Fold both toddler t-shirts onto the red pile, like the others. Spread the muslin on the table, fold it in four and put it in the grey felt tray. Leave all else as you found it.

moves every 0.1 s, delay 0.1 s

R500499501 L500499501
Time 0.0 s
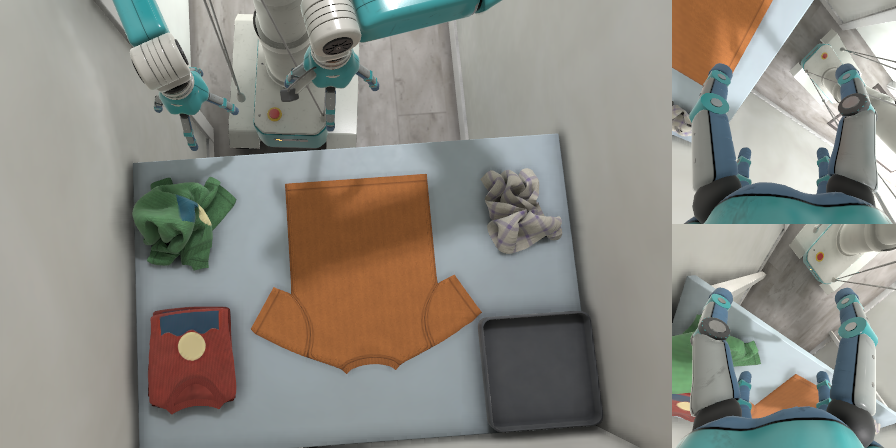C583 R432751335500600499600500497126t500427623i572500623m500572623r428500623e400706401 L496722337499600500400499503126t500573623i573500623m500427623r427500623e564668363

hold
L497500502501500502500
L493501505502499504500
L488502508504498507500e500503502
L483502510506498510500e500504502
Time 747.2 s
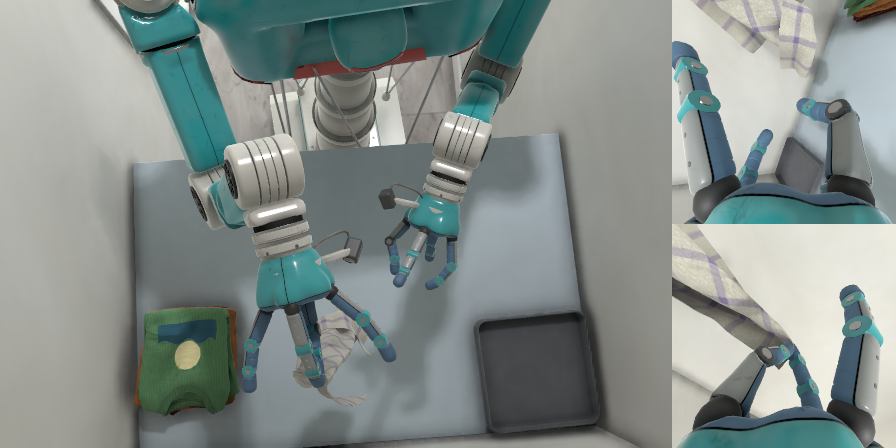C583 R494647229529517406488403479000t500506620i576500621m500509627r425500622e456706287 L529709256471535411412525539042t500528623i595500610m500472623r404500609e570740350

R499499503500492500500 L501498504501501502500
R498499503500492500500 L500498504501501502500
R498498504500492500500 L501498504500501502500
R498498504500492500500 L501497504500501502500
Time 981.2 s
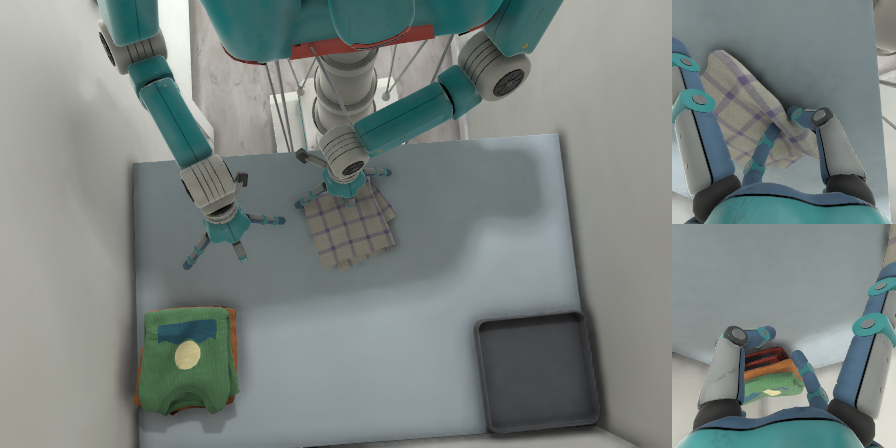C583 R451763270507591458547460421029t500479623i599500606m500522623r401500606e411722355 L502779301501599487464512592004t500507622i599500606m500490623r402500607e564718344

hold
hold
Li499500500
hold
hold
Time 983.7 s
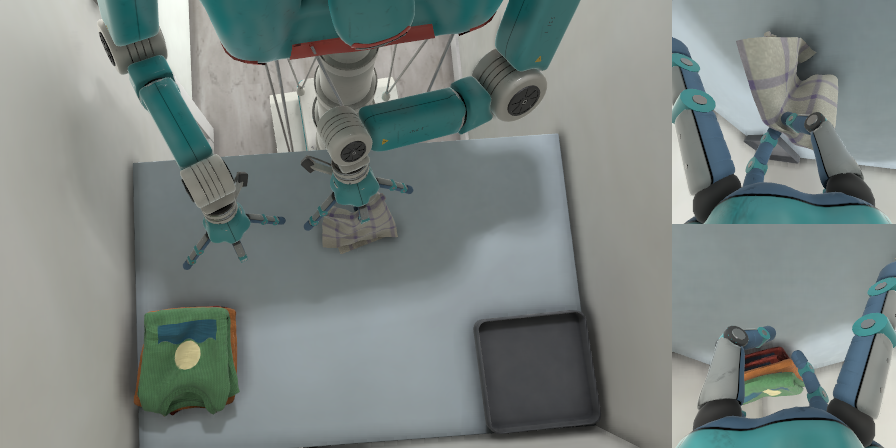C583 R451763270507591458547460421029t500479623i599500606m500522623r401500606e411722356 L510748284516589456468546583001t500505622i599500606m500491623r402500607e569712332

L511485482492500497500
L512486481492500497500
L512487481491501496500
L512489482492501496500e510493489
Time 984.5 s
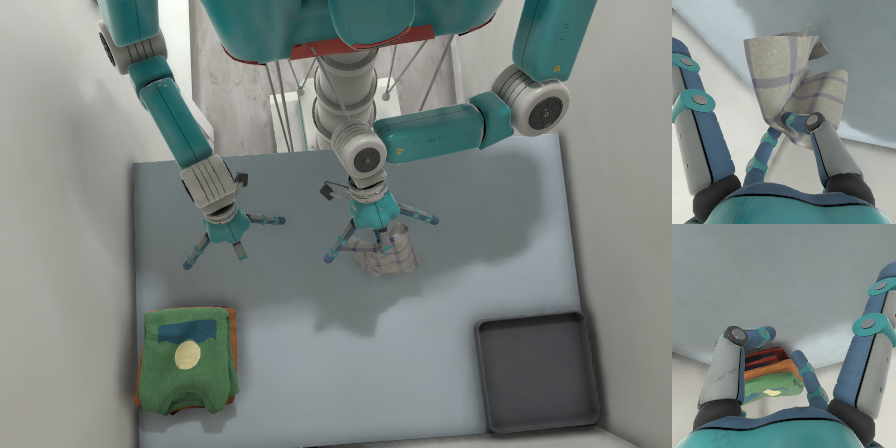C583 R451763270507591459547460421029t500479623i599500606m500522623r401500606e411722356 L520739268523575438474566571001t500505622i599500606m500491623r402500607e576708325

hold
hold
hold
hold
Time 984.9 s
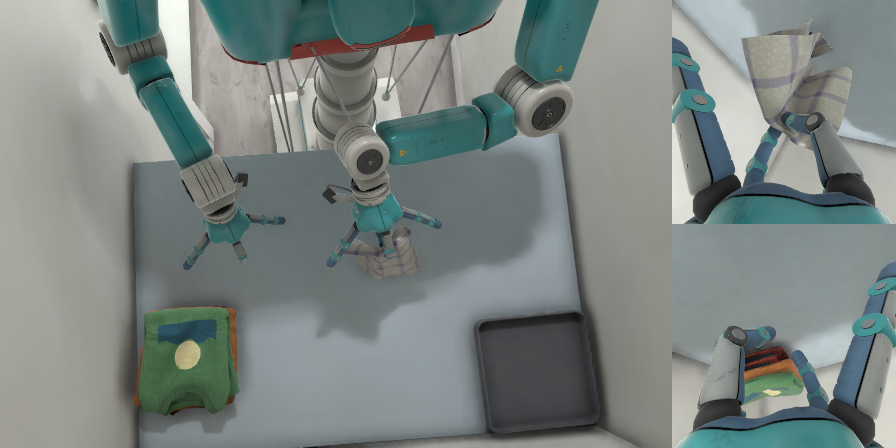C583 R451763270507591458547460421029t500479623i599500606m500522623r401500606e411722355 L520738268523574437474567570001t500505622i599500606m500491623r402500607e576708325

hold
L500499502
hold
hold
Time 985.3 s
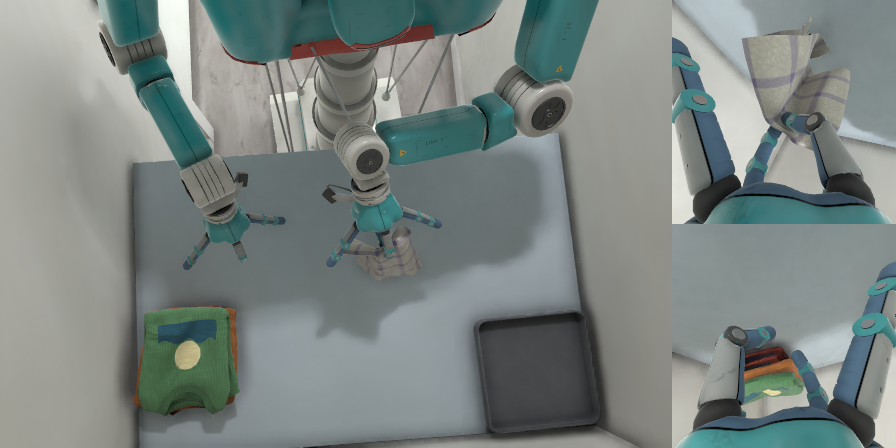C583 R451763270507591458547460421029t500479623i599500606m500522623r401500606e411722355 L520738268523574437474567570001t500505622i599500606m500491623r402500607e576708325

hold
hold
hold
hold
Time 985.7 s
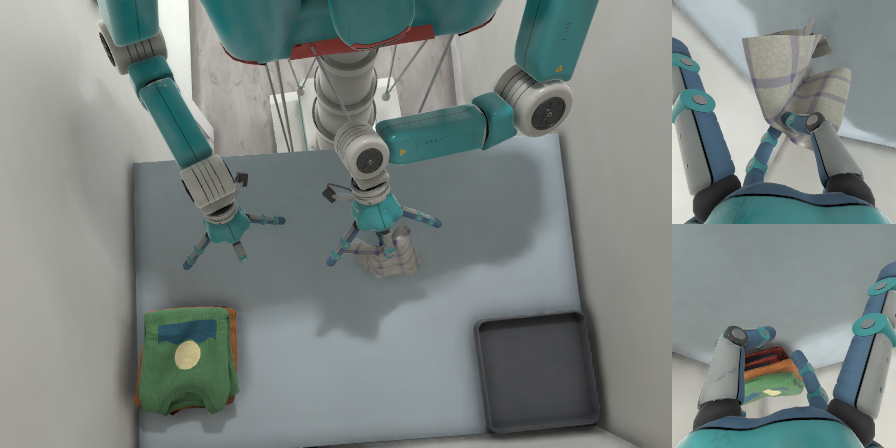C583 R451763270507591458547460421029t500479623i599500606m500522623r401500606e411722355 L520738268523574437474567570001t500505622i599500606m500491623r402500607e576708325

hold
hold
hold
hold
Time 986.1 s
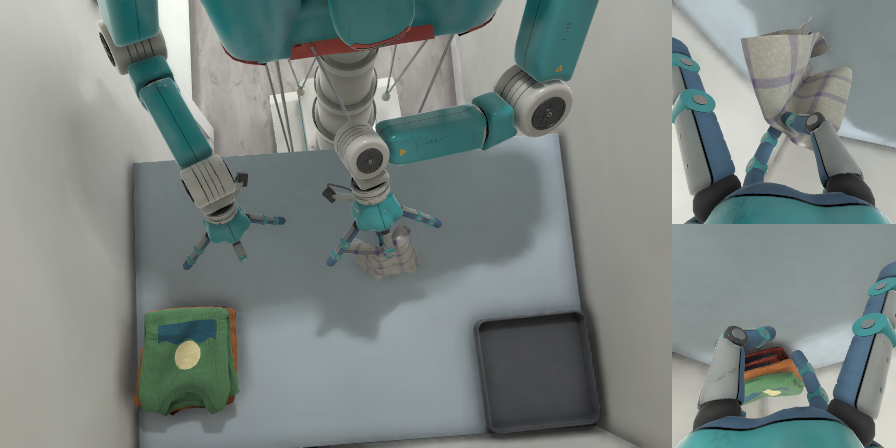C583 R451763270507591458547460421029t500479623i599500606m500522623r401500606e411722355 L520738268523574437474567570001t500505622i599500606m500491623r402500607e576708325

hold
hold
hold
hold
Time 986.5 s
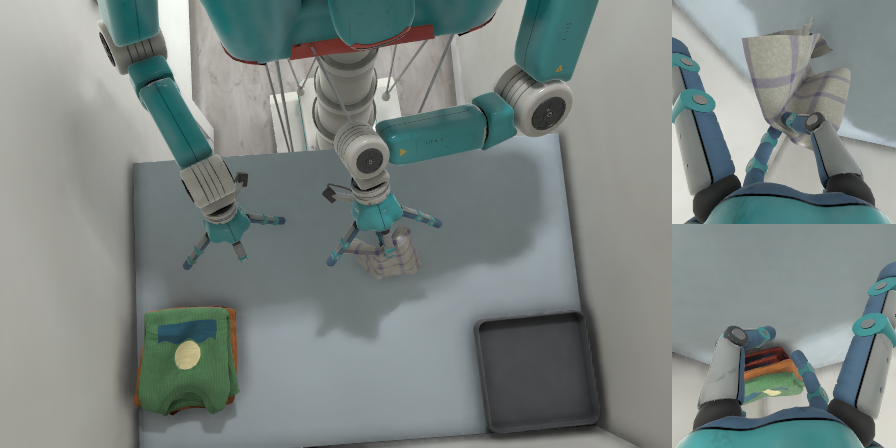C583 R451763270507591458547460421029t500479623i599500606m500522623r401500606e411722355 L520738268523574437474567570001t500505622i599500606m500491623r402500607e576708325

hold
L501499498500499500500
L502499496501497501500
L503498493501494503500
L505497490501492504500
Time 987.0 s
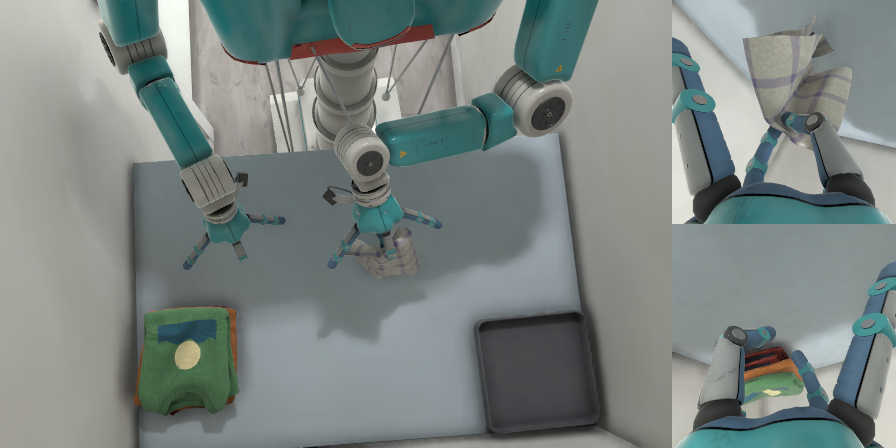C583 R451763270507591458547460421029t500479623i599500606m500522623r401500606e411722355 L521738267524575438472566570001t500505622i599500606m500491623r402500607e575708325

L507497487501490504500
L508498486501489504500
L508498485501489505500
L508497485501489505500
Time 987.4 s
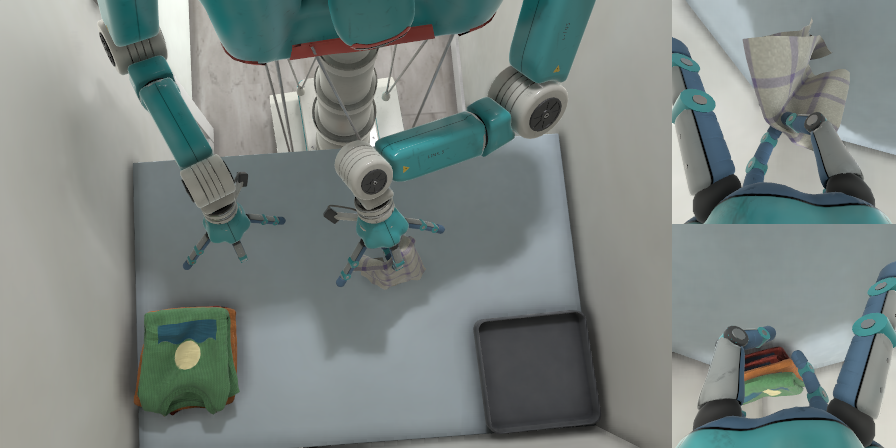C583 R451763270507591458547460421029t500479623i599500606m500522623r401500606e411722355 L524738261528578444456562565001t500505622i599500606m500491623r402500607e572707324

L508496486501489505500
L509497486501489505500
L509497485501489505500
L509497485501489504500e495492492
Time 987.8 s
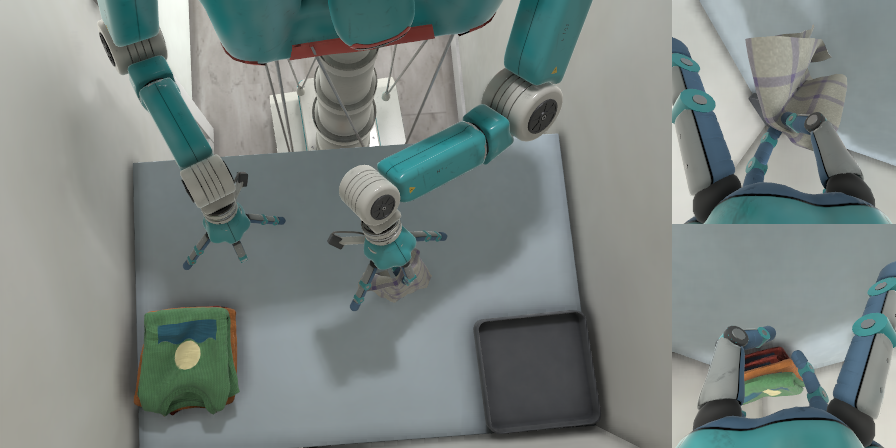C583 R451763270507591458547460421029t500479623i599500606m500522623r401500606e411722355 L528737255531581451441557558001t500505622i599500606m500491623r402500607e570705322

L509498486501489504500e496491491
L509498486501489505500
L509498486501489505500
L510497486500489505500
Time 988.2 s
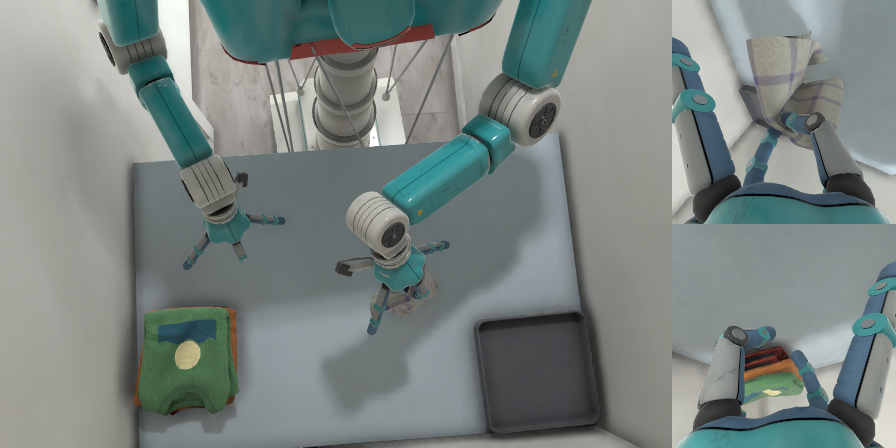C583 R451763270507591458547460421029t500479623i599500606m500522623r401500606e411722356 L532737248533584458429551548001t500505622i599500606m500491623r402500607e568701318

L510498486499489505500
L511498485498489505500
L511497485498489504500
L510498486498489504500
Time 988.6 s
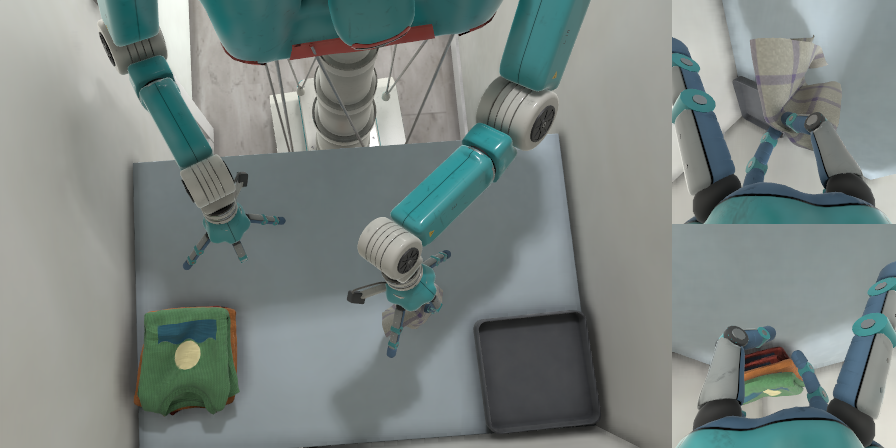C583 R451763270507591458547460421029t500479623i599500606m500522623r401500606e411722356 L536737243533586462419547536001t500505622i599500606m500491623r402500607e567699316

L510498486498489505500
L511498487498489505500
L512498486497489504500
L512498486497489504500
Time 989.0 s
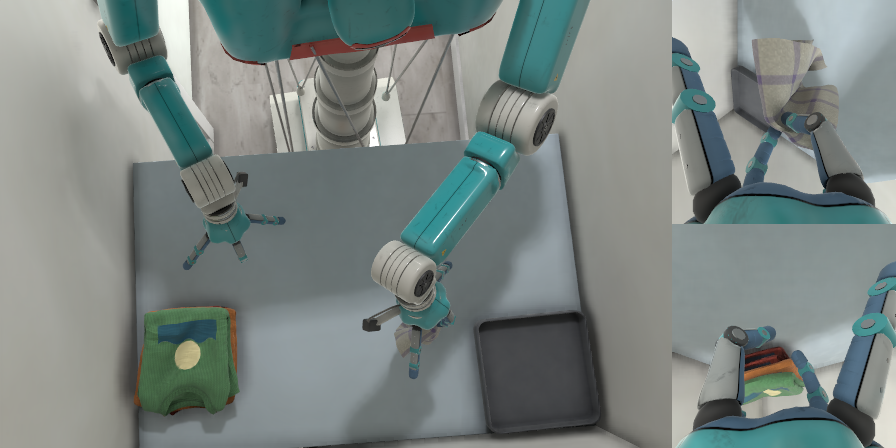C583 R451763270507591458547460421029t500479623i599500606m500522623r401500606e411722356 L541736236533588465411541518001t500505622i599500606m500491623r402500607e565695313

L512498486498489505500
L512497486498489505500
L513498486498488504500
L513498487498489504500
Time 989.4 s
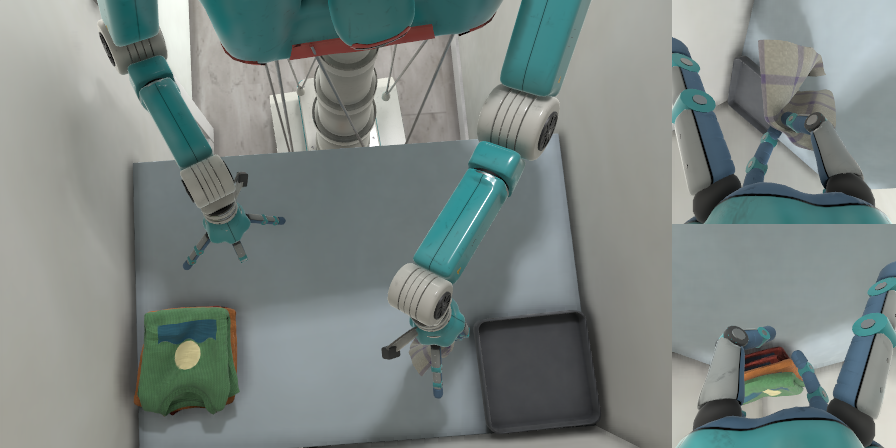C583 R451763270507591458547460421029t500479623i599500606m500522623r401500606e411722356 L547736229533589468406535502001t500505622i599500606m500491623r402500607e564690309

L511498488498490504500
L510498489498491504500
L508498492498493503500
L506498495499496502500
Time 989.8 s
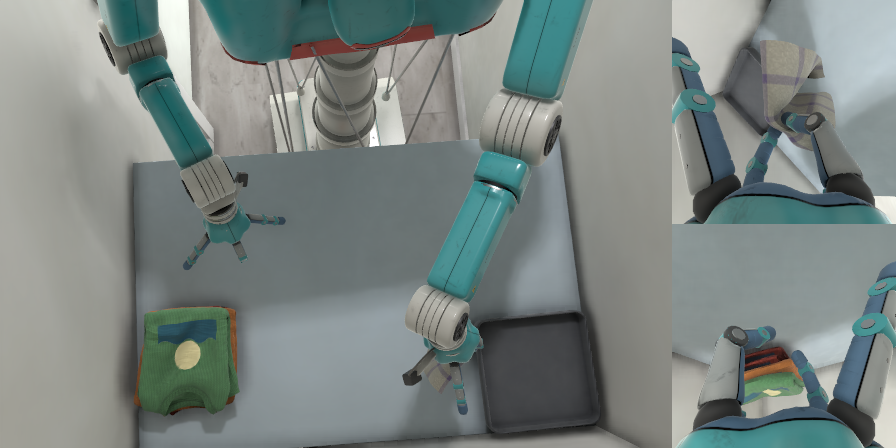C583 R451763270507591458547460421029t500479623i599500606m500522623r401500606e411722356 L551736224532590471405529487001t500505622i599500606m500491623r402500607e563684306

L503498498
L501498499500499500500
hold
L499499501
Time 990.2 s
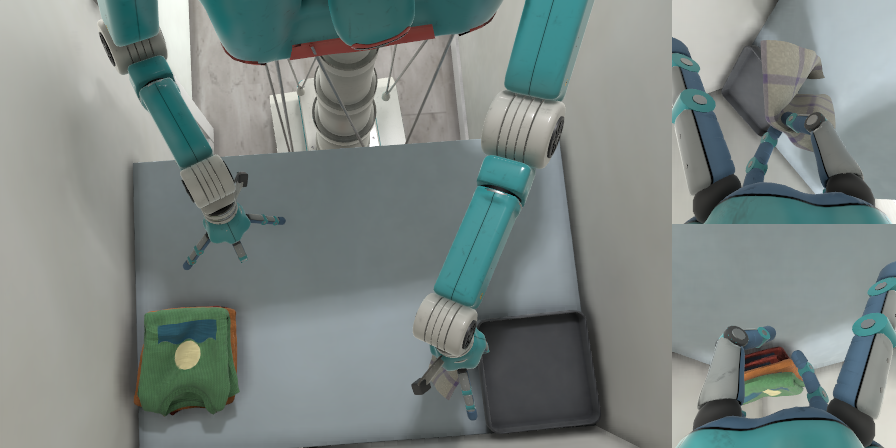C583 R451763270507591458547460421029t500479623i599500606m500522623r401500606e411722356 L552736223532591472405528484001t500505622i599500606m500491623r402500607e563683305

hold
hold
hold
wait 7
Re500506500 L500498501e503506499
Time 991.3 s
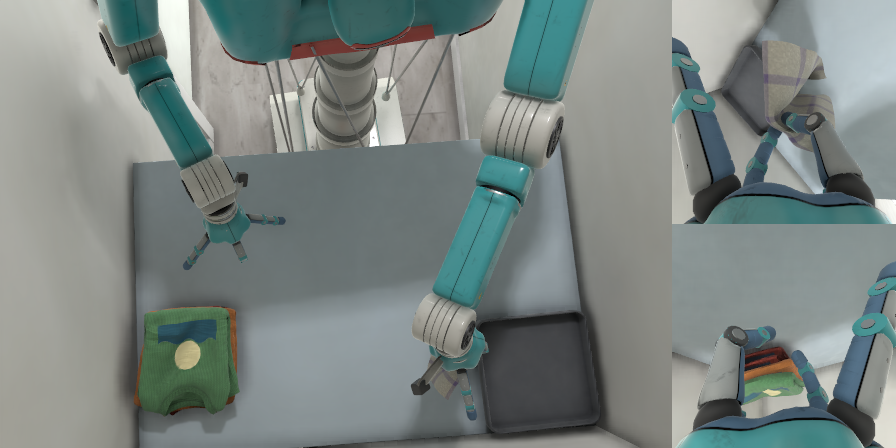C583 R451763270507591458547460421029t500479623i599500606m500522623r401500606e411722356 L552736223532591472405528484001t500505622i599500606m500491623r402500607e563683305

Re500510499 Le504510499
Re499513498 L500498500e504512499
R500497500e499514497 Le503513499
Re499516496 Le503515499
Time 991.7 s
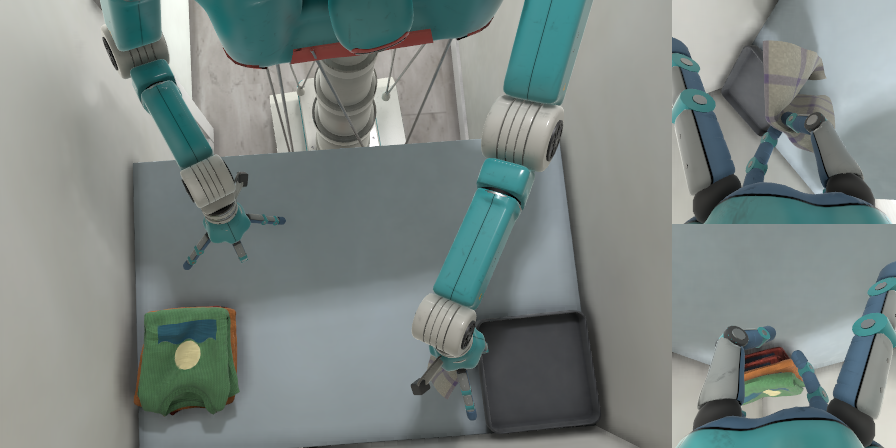C583 R451763271507591458547460421029t500479623i599500606m500522623r401500606e411727355 L552736223532591472405528484001t500505622i599500606m500491623r402500607e564688305

Re499517495 Le503516498
R500498500e499519494 Le503517498
Re500520493 Le503517497
Re500521493 Le503516497
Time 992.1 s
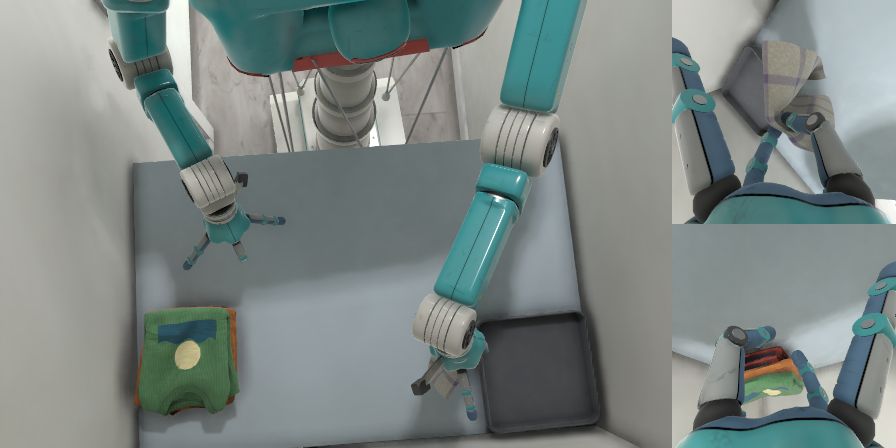C583 R451763270507591458547460421029t500479623i599500606m500522623r401500606e411735352 L552736223532591472405528484001t500505622i599500606m500491623r402500607e565695304

Re500521492 Le502516497
Re500520491 Le502515497
R500499500e501519491 Le502514497
Re501518491 Le501512497
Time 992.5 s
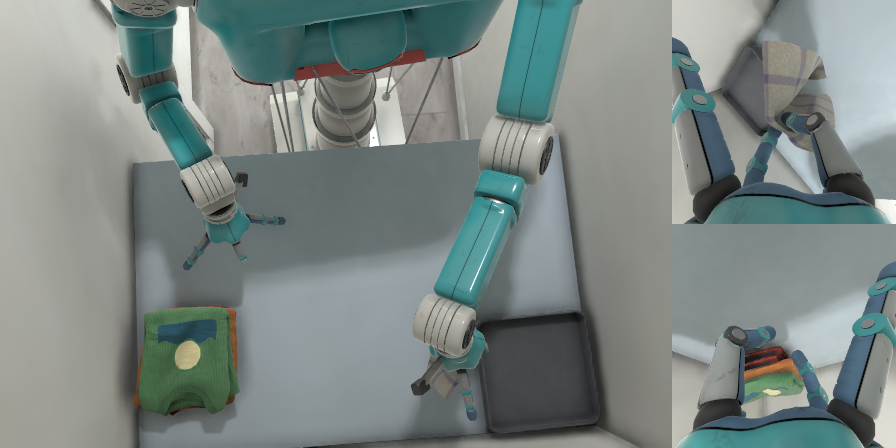C583 R451763270507591458547460421029t500479623i599500606m500522623r401500606e411744348 L552736223532591472405528484001t500505622i599500606m500491623r402500607e566701302

Re501516492 Le501511497
Re501513493 L500499501e501509497
Re501510495 Le501507498
R500500501
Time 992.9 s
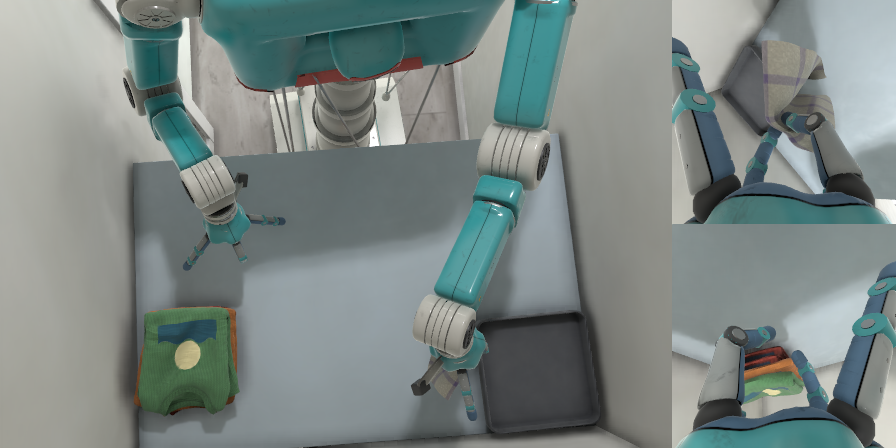C583 R451763270507591458547460421029t500479623i599500606m500522623r401500606e411750345 L552736223532591472405528484001t500505622i599500606m500491623r402500607e567705301

R500500501e500504498 Le500504499
hold
hold
hold
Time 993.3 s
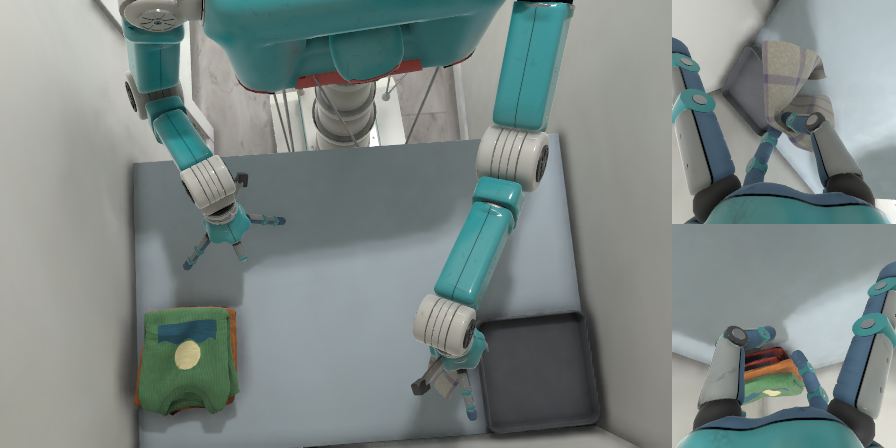C583 R451763270507591459547460421029t500479623i599500606m500522623r401500606e411751344 L552736223532591472405528484001t500505622i599500606m500491623r402500607e567706301

L500500501
hold
hold
hold
hold
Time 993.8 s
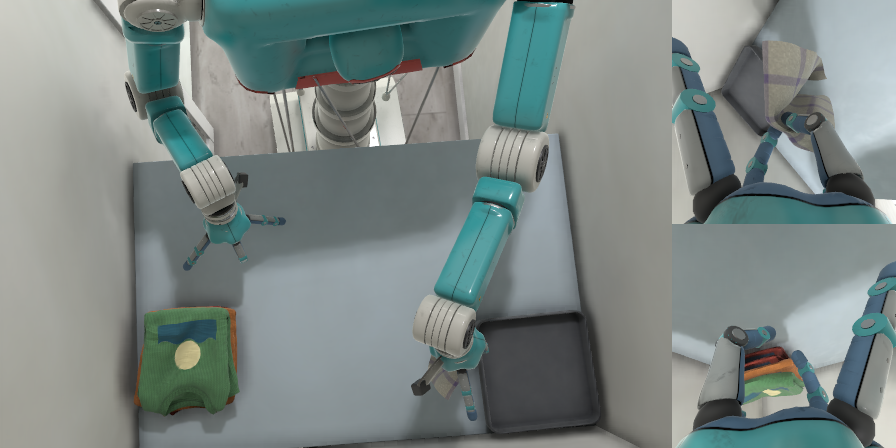C583 R451763270507591459547460421029t500479623i599500606m500522623r401500606e411751344 L552736223532591472405528484001t500505622i599500606m500491623r402500607e567706301

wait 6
L502498500500499500500
L505499499
L509499497500498501500
L512500497500497502500
L514500496500496502500
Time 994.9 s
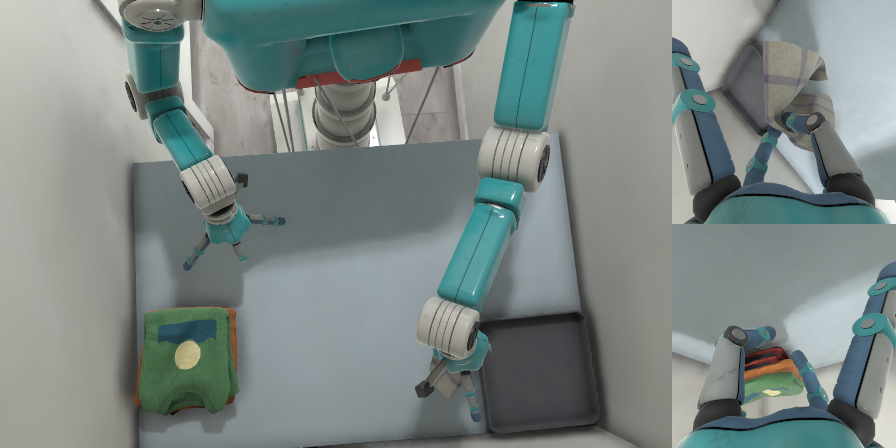C583 R451763270507591459547460421029t500479623i599500606m500522623r401500606e411751344 L555736222531591473405527482001t500505622i599500606m500491623r402500607e568705300

L515502496500496501500
L514502497500496501500
L514503498500496502500
L513505498500497502500
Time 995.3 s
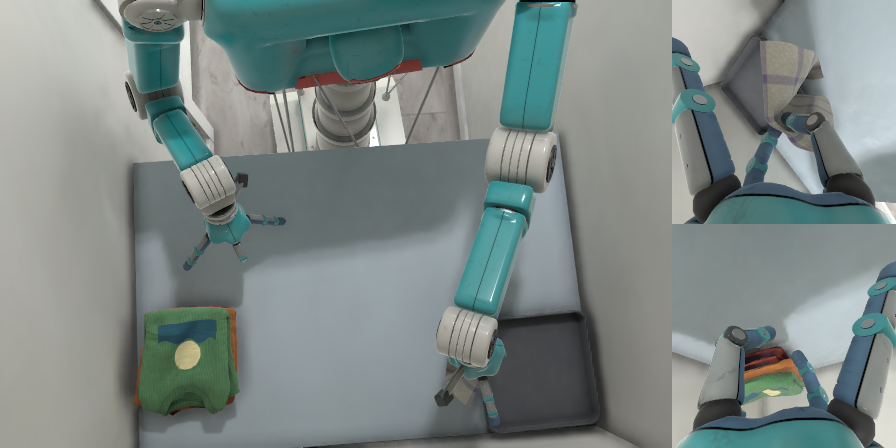C583 R451763270507591459547460421029t500479623i599500606m500522623r401500606e411751344 L561738220531592475406525476001t500505622i599500606m500491623r402500607e570705300

L513508498500497502500
L512510498500498502500
L511511498500498502500
L511511499500498502500
